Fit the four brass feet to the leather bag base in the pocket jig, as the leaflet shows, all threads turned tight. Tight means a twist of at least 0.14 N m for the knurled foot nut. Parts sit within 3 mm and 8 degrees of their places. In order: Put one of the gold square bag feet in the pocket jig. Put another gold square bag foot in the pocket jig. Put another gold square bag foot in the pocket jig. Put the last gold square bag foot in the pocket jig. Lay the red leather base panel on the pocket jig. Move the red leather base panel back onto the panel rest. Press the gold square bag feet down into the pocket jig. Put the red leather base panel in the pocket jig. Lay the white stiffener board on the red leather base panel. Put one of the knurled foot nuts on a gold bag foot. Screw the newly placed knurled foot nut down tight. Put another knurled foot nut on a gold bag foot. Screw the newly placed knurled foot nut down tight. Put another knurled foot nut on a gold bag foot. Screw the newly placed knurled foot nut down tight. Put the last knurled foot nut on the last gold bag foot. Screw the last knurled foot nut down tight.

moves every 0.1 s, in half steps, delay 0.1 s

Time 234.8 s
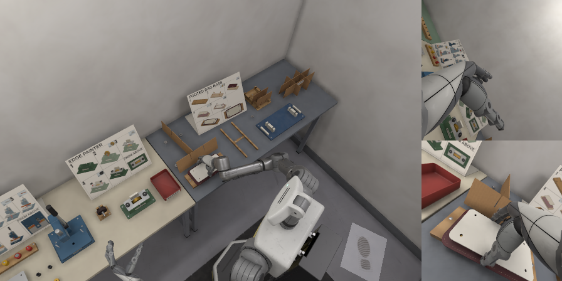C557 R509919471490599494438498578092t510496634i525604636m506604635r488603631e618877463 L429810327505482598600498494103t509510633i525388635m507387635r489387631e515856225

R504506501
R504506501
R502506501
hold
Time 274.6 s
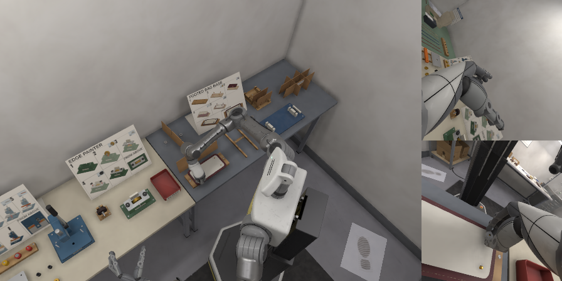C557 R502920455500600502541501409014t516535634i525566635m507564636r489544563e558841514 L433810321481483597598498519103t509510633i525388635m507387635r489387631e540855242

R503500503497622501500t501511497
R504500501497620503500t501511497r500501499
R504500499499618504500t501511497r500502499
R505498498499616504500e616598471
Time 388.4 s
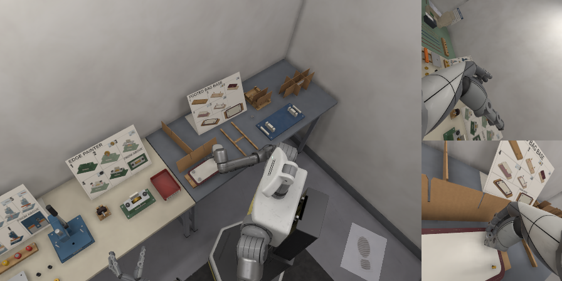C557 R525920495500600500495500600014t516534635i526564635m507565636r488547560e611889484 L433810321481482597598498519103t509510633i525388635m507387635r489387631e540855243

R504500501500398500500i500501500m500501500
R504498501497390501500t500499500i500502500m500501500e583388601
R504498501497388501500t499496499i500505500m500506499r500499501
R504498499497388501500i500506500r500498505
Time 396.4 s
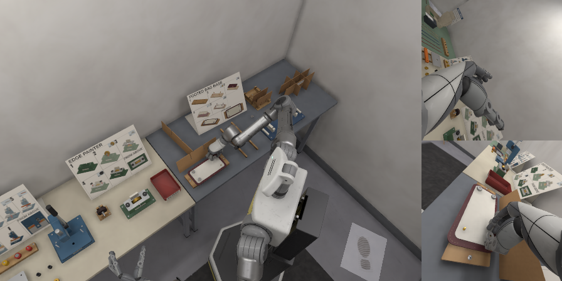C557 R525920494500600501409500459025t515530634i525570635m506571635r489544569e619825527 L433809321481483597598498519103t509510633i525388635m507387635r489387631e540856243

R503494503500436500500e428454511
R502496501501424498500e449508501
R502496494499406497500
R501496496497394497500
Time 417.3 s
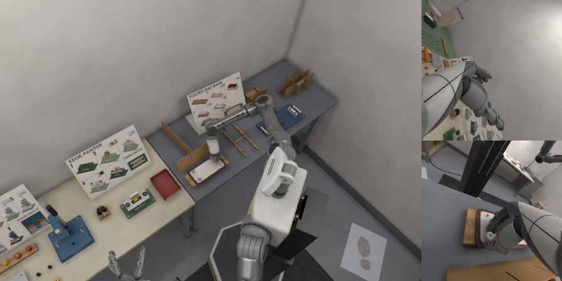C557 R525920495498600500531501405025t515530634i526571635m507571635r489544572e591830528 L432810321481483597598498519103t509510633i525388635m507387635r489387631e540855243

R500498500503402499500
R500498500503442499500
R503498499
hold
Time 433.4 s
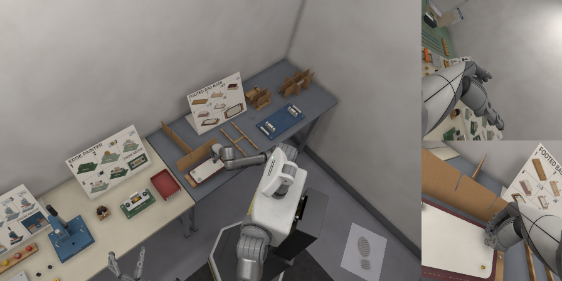C557 R525920494499600500452500588011t516536634i527561635m507565636r489547560e624888483 L432810321481482597598498519103t509510633i525388635m507387635r489387631e540856243

Rt503526490i497490496m499486494
Rt501512496i499495498m500494497
Rt500499500i501500500m501500500
Ri500501500m501500500
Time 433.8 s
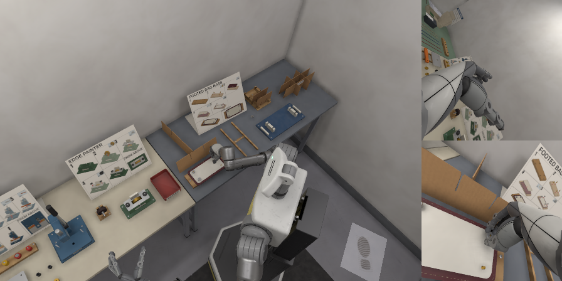C557 R525920494500600500452500588012t516535634i527561635m506565636r489547560e624888483 L433810321481482597598498519103t509510633i525388635m507387635r489387631e540856243

Rm500501500
Rt500501500i500501500
Rt500499500i500502500m500502500
Rt499496500i500507500m500506500r500499502
Rt499495499i500509500r500498505
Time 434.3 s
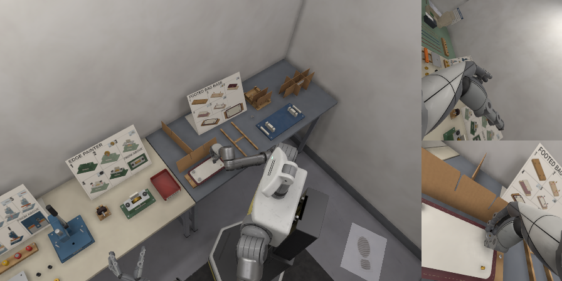C557 R525920494500600500453500588018t515532635i527564635m507567636r489547560e624888483 L433810321481482597598498519103t509510633i525388635m507387635r489387631e540856243

Rt500497499i499507500r500497507
Ri498503500m500501499r500498507
Rt500501500r500499506
hold
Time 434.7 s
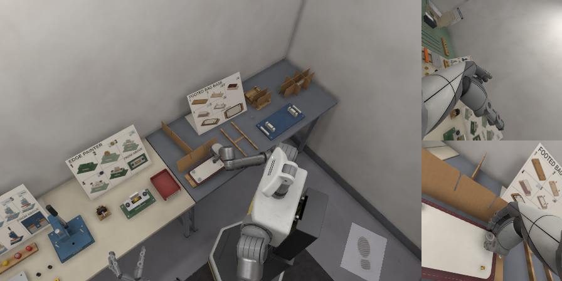C557 R525920494500600500453500588028t515529634i526572635m507572635r489543568e624888483 L433810321481482597598498519103t509510633i525388635m507387635r489387631e540856243

hold
R502498501500504500500t500501500i500499500m500499500r500500501
R502498501500502500500t500503500
R502498501500472500500t500501500
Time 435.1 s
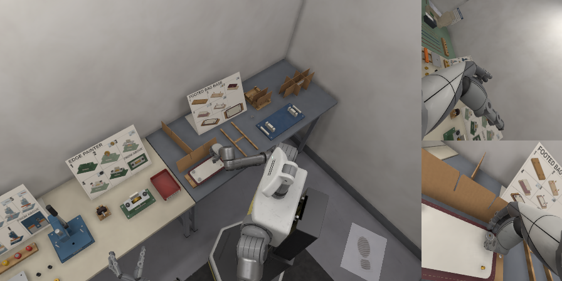C557 R525920494500600500454500589027t515529634i525572635m507572635r489543571e623888482 L433810321481482597598498519103t509510633i525388635m507387635r489387631e540856243

R504498501500438500500t500502500e551440567
R506498502499420502500t500499500
R503498503499418502500
R502500501499418502500
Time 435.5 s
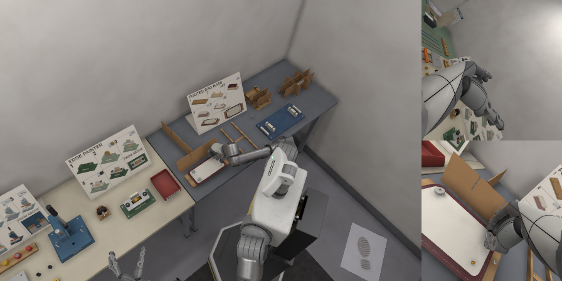C557 R525920494501600501425500566024t515531634i525571635m507571635r489543571e631878493 L433810321481482597598498519103t509510633i525388635m507387635r489387631e540856243

R502500501497424501500e518398581
R504498501497452501500
hold
R502498501497496501500
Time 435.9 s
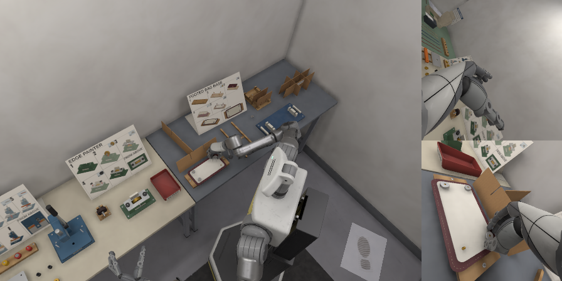C557 R525920495500600501402500521025t515530634i525571635m507571635r489543571e636861507 L432810321481483597598498519103t509510633i525388635m507387635r489387631e540856243

hold
R502498501499500502500
hold
hold
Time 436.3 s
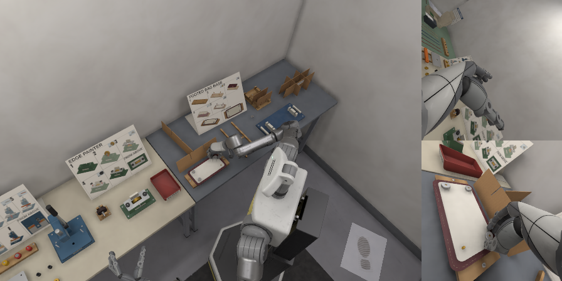C557 R525920495500600500402500521025t515530634i525571635m507571635r489543571e636860508 L433810321481482597598498519103t509510633i525388635m507387635r489387631e540856243

Rt500501500m500499500
Rt501504500i500496500m500496500
hold
Rt501504500i500496500m500496500
Rt500499500i500496500m500496500
Ri500496500m500496500
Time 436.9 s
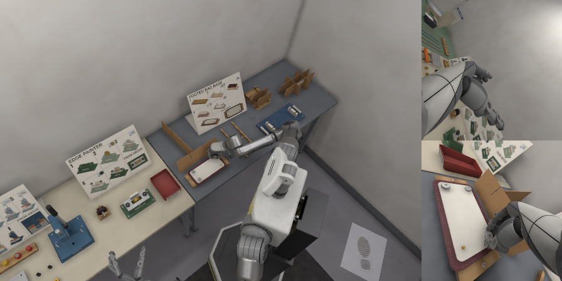C557 R525920495500600500402500521019t516533634i525568635m507568635r489543571e636860508 L433810321481483597598498519103t509510633i525388635m507387635r489387631e540856243

Ri500496500m500496500
Rt500505499i500498499m500499499
R503500499t501516496i499494498m500494497r500500497
Rt503526491i498489496m499490495
R503500499500504500500t503527490i498487495m499488494r500500497
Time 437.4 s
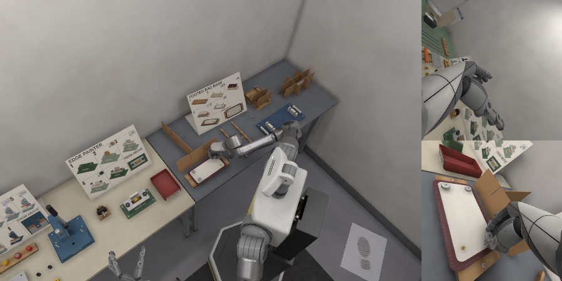C557 R525920495500600500402500521014t516534634i526565635m507564635r489543570e636860508 L433810321481483597598498519103t509510633i525388635m507387635r489387631e540856243

R501500498500532500500t502523491i498488495m499490495r500500497
R500500500500562500500t502525491i497487495m500488495r500500497
R501500498500576500500t502525490m500489495r500500497
R501500498500580500500t502526490r500500497e460592420
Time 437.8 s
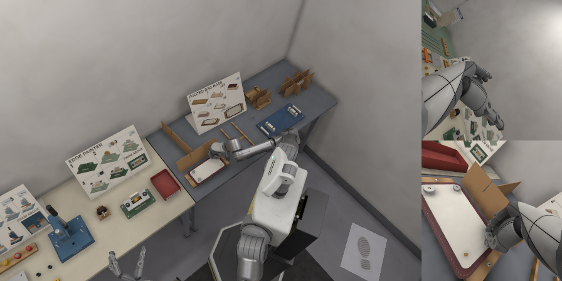C557 R526920495500600500412500548013t516535634i526564635m507564634r489543566e636868501 L433809321481483597598498519103t509510633i525388635m507387635r489387631e540856243

R501500498502582501500t502525490i498489496r500501497
R500502500503574499500t502523491m499487493r500501497
R502508501501548498500t501517493i499494497m499489494
Rt501518493r500501498
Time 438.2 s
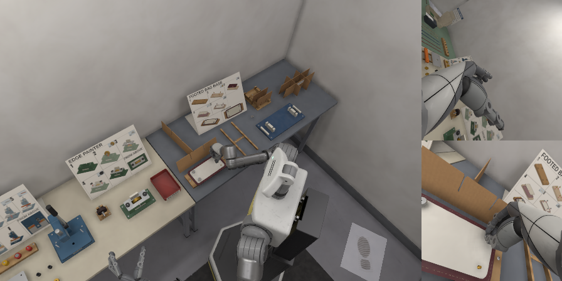C557 R525919495499600500449499586003t517542632i525559633m507564634r489544562e626886485 L433810321481482597598498519103t509510633i525388635m507387635r489387631e540856243

R503508499t501518492i498494497
Rt501518492r499502499
R501500503500500500500t501518492i498493498
Rt501518492
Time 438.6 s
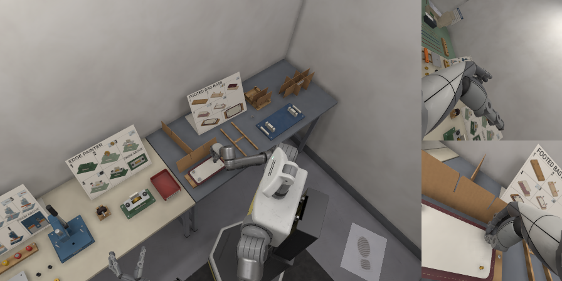C557 R525919495499600500452500588003t517542632i525560633m507564634r489546560e624888483 L433810321481482597598498519103t509510633i525388635m507387635r489387631e540856243

Rt501518492
Rt501519492
R502500501500500500500t501519492
Rt501519492
Rt501519492
Rt501519492
Rt501518493
Rt501515494i499496498m499492496r500500501
Rt499503499i500503500m499499499r501498505
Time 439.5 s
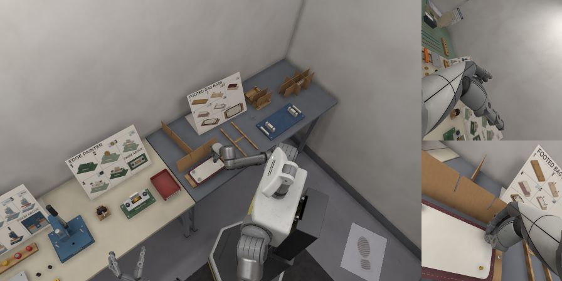C557 R525919495499600500452499588003t517542632i525559633m507563634r488547560e624888483 L433810321481482597598498519103t509510633i525388635m507387635r489387631e540856243

Rt498491502i501510502m500506501r501499506
Rt498488502i501512502m500509501r501497508
Rt497486502i500512502r500498507
Rt497486502i500505501
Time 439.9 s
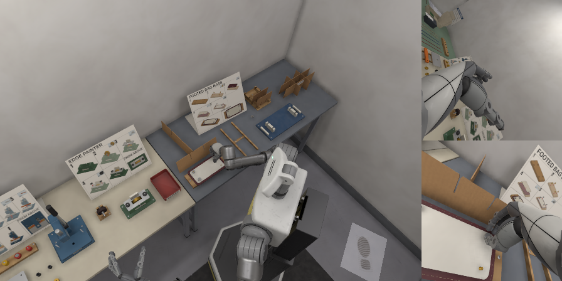C557 R525919495499600500452499588012t517539632i526568635m507568635r490545567e624888483 L433810321481482597598498519103t509510633i525388635m507387635r489387631e540856243

Rt498489501i500501500
Rt500499500i500499500
Rt500503500
R502498501
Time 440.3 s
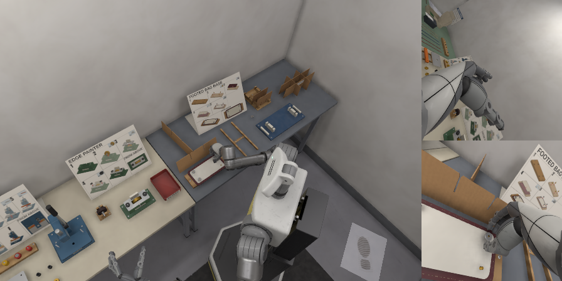C557 R525919495499600500452500588031t514525634i526572635m507572635r489543572e624888483 L433810321481482597598498519103t509510633i525388635m507387635r489387631e540856243

hold
Rt500501500
hold
R505490504500502500500t500499500i500502500m500502500
R512478508
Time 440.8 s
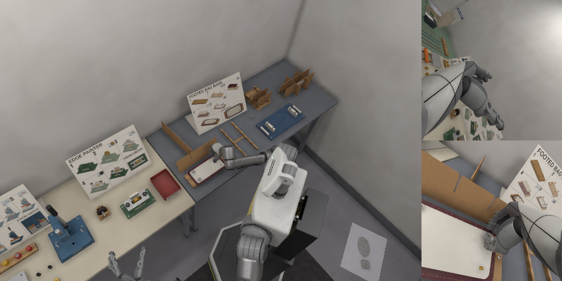C557 R525919495499600500452500588027t515529634i526572635m507572635r489543572e624888483 L433810321481482597598498519103t509510633i525388635m507387635r489387631e540856243

R529474527506502506500
R552480550512504513500t500499500
R569488569519506517500e602460506
R577496578527506520500e611454497
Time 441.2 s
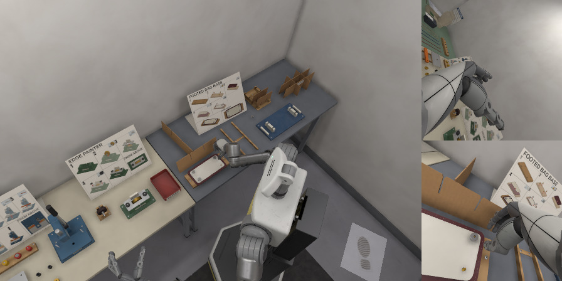C557 R533914502494600506455492589030t515528634i526574636m507574635r489543572e632885484 L432810321481482597598498519103t509510633i525388635m507387635r489387631e540856243

R575500582532506518500e605454486
R573500583533504516500e592458479
R569502586528504510500e574458488
R568502590520506503500e557456501
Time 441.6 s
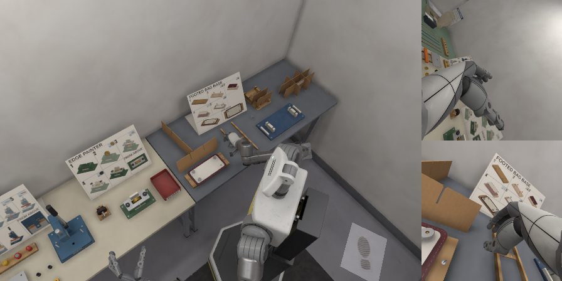C557 R548914520484595528460468586030t515528634i526574636m507574635r489543572e653875481 L433810321481482597598498519103t509510633i525388635m507387635r489387631e540856243

R565502593514506496500e543454511
R563502592508504494500e537452515
R563502592506504494500e531456515
R563502592506506494500e526458516
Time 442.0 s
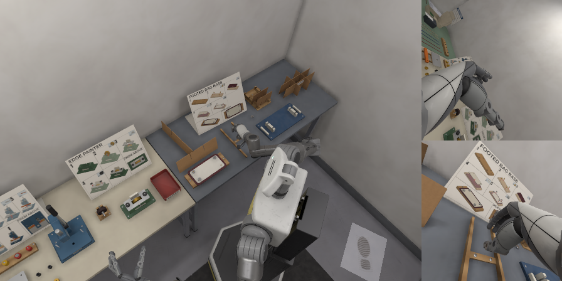C557 R560914537486592536462462584030t515528634i526574636m507574635r489543572e663865483 L433809321481483597598498519103t509510633i525388635m507387635r489387631e540856243

R561504593502506494500e519456524
R561504593494506494500e514448532
R560506595482506491500e506430549
R559504597472506490500e496410564
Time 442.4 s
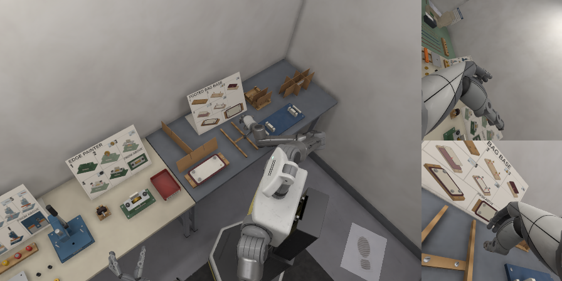C557 R576916559493594534463466587030t515528634i526574636m507574635r489543572e668855488 L433809321481483597598498519103t509510633i525388635m507387635r489387631e540856243

R557502596467506491500e486398571
R555502591465506492500e475396570
R549502579470506496500e468410561
R541504565477506498500
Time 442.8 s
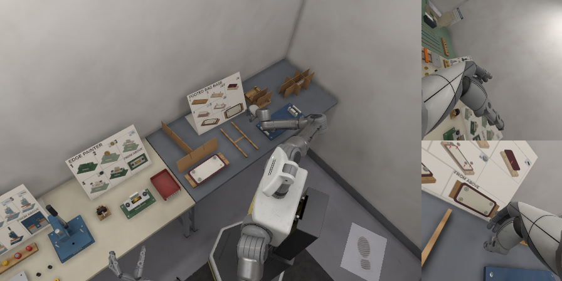C557 R589917578499599510466490593030t515528634i526574636m507574635r489543572e666835502 L433809321481483597598498519103t509510633i525388635m507387635r489387631e540856243

R530510547486504497500
R520516528492502497500
R511514512
R504504501500500500500
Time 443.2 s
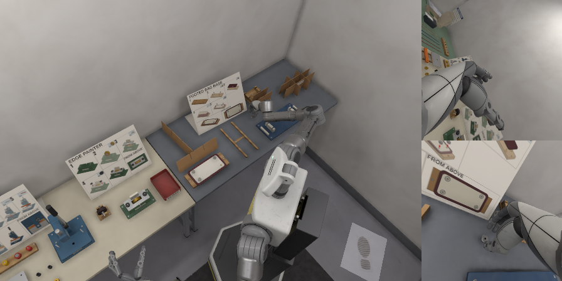C557 R594921586500600500468500595030t515528634i526574636m507574635r489543572e660826510 L433809321481483597598498519103t509510633i525388635m507387635r489387631e540856243

hold
hold
hold
hold
hold
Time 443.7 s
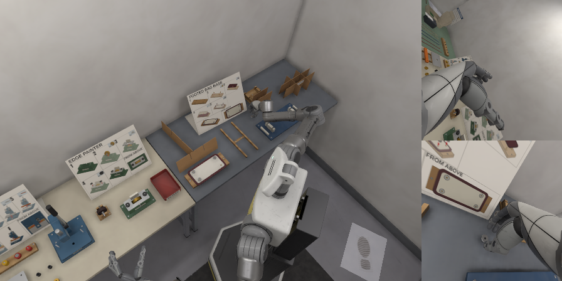C557 R594921586500600500468500595030t515528634i526574636m507574635r489543572e659827510 L433809321481483597598498519103t509510633i525388635m507387635r489387631e540856243

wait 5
R501516496
R499532496
R499532497
R501522498
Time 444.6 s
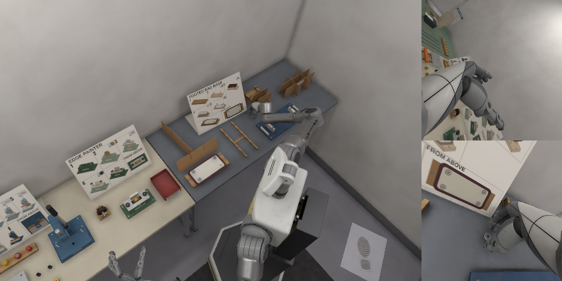C557 R594925586500600500468500595030t515528634i526574636m507574635r489543572e659830509 L433809321481483597598498519103t509510633i525388635m507387635r489387631e540856243

R503510499
hold
hold
R501500498
Rt500502500i500498500m500499500
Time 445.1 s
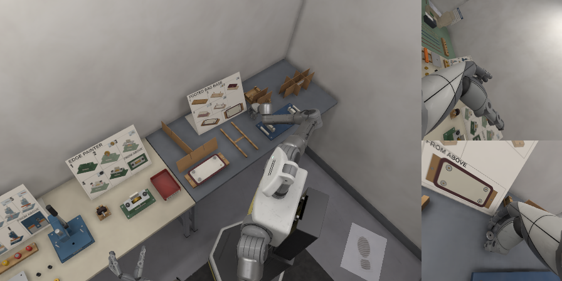C557 R594928586500600500468500595030t515528634i526574636m507574635r489543572e658833509 L433809321481483597598498519103t509510633i525388635m507387635r489387631e540856243

Rt501505500i500495500m500496500
Ri500495500
Rt501506500i500494500m500496500
Rt501505500i500494500m500496500
Rt501505500i500494500m500496500
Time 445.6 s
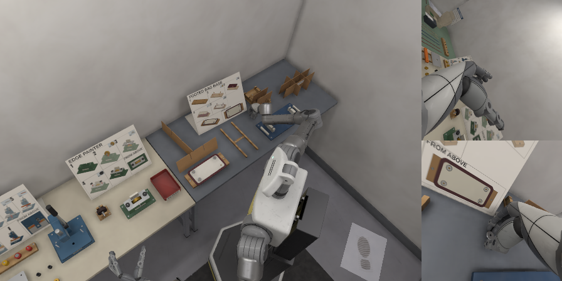C557 R594927586500600500468500595022t515531634i526568636m507570635r489543572e658833509 L433809321481483597598498519103t509510633i525388635m507387635r489387631e540856243

Rt501505500i500494500m500495500
Rt500501500m500495500
Rt501505498i499498499m500499499r500500499
Rt501510497i499497498m500498498r500501498
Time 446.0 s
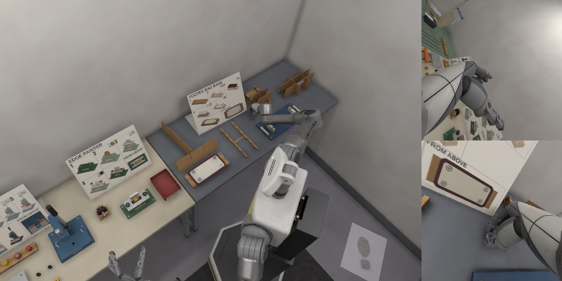C557 R594927586500600500468500595015t516533635i526563636m507566636r489543572e658833509 L433809321481483597598498519103t509510633i525388635m507387635r489387631e540856243

Rt502515496i499495498m500497498r500500497
Rt501513496m500496498r500500497
Rt501512497m500495498r500500497
Rt501511497r500500497
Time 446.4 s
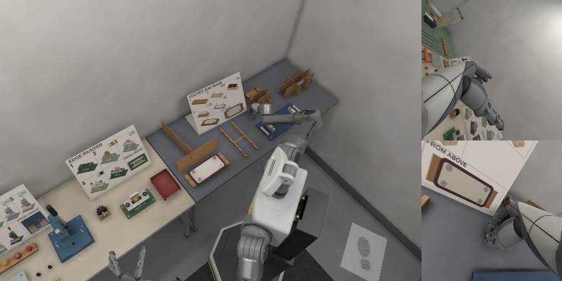C557 R594927586500600500468500595013t516535634i526563636m507567635r489543569e658833509 L433809321481483597598498519103t509510633i525388635m507387635r489387631e540856243

Rt501511497r500500497
Rt501511497r500500497
Rt501511497r500501497
R501498498t501511497r500501497
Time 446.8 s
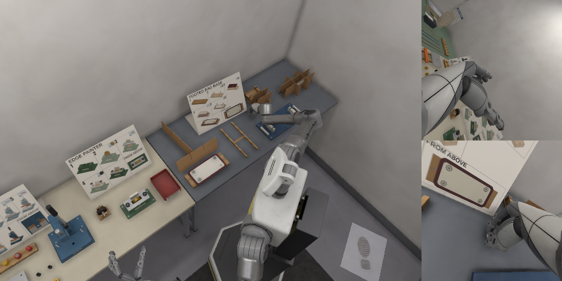C557 R594927586500600500468500595013t516535634i526563636m507567635r489543565e658833508 L433809321481483597598498519103t509510633i525388635m507387635r489387631e540856243

R498482493500496500500t501511497r500501497
R493466483504490501500t501509497r500501498
R479462457513476500500t500508498i499496498m499496499r500501499
R468470427522462499500t500508498i499495498r500502499
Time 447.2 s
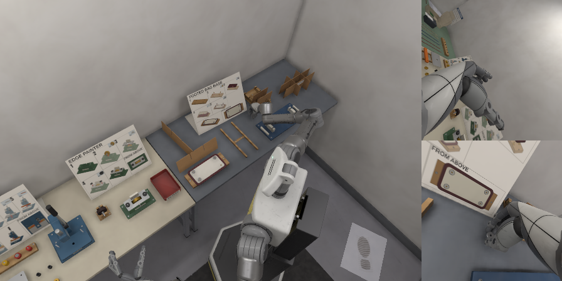C557 R593924584499600501464499593013t516535634i526563636m507567635r489545561e660830508 L433809321481483597598498519103t509510633i525388635m507387635r489387631e540856243

R460478408530452498500t501510497
R458484403537448498500t501511497m500495498e550552437
R457488400537444498500t501512497
R455488399533442497500t501511497i498494498
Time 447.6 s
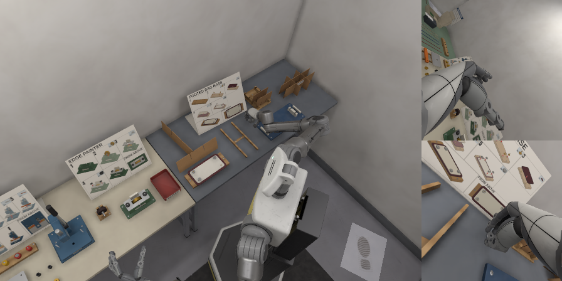C557 R585919568499598522437482576013t516535634i526563635m506566635r489547560e670836498 L433809321481483597598498519103t509510633i525388635m507387635r489387631e540856243

R452488401525444494500t501511497
R453488403516446491500t501511497
R453488405507446487500t500511497
R453488405502448488500t500511497
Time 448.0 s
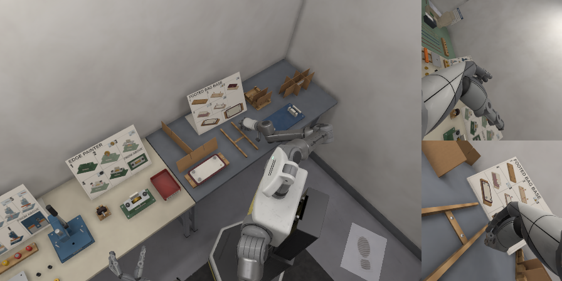C557 R575917551493592538414475545013t516536634i526563635m507566635r489547560e674840491 L433809321481483597598498519103t509510633i525388635m507387635r489387631e540856243

R453490405500450487500t500511497e471440553
R453490405500450489500t500511497
R451490404500448489500t500511497
R451490404498448489500t500511497
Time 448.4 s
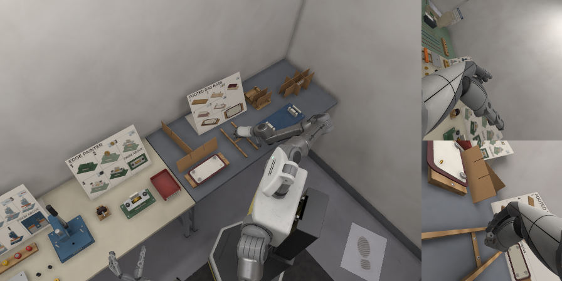C557 R564914531488592537402483510013t516536634i526563635m507566635r489547560e669829501 L433809321481483597598498519103t509510633i525388635m507387635r489387631e540856243

R451490404492448487500t500511497
R453490409486450485500t500511497
R462490427483458483500t500511497
R471490445484468484500t500511497
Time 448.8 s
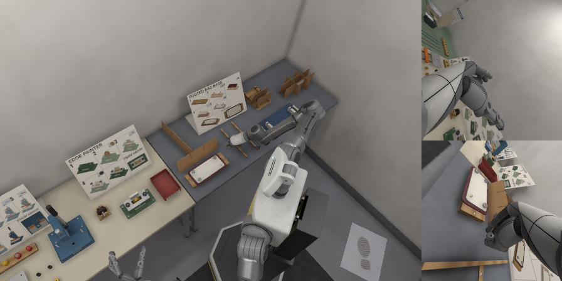C557 R553913511483594529404491473013t516536634i526563635m507566635r489547560e654818515 L433809321481483597598498519103t509510633i525388635m507387635r489387631e540856243

R474490453484472486500t500511497e420458535
R476492453486472486500t500511497m500494498e424466530
R478492454487474489500t500511497e423468526 Le498500499
R477492458488474487500t500511497e422468523 Le498502499
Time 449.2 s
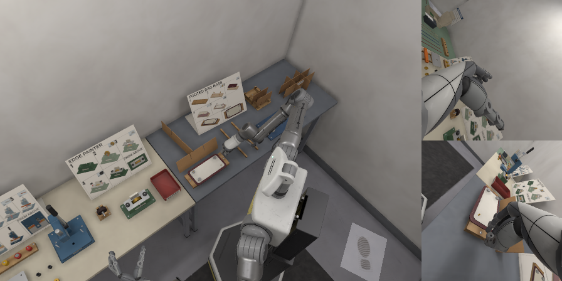C557 R545912497489598513414497449013t516536634i526563635m507566635r489547560e637809524 L433809321481483597598498519103t509510633i525388635m507387635r489387631e540855243

R477490458489474488500t500511497i499495499e421468521 Le498498499
R477494452489474488500t500511496m500494497e416472517
R476498449491472488500t500511497i499495498
R481506457493476489500t499511497
